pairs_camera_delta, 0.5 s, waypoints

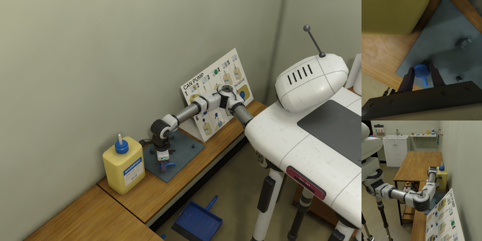R -79 196 1743, 1 72 69, -16 -68 71, 37. Base. Camera 1377, -1 -72 -69

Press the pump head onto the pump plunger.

position x=-1 y=-17 z=-17 rotation rx=+0.0 ry=+0.2 rz=+0.1 grip=-11 | base forward=+0 left=+0 turn_left=+0.0
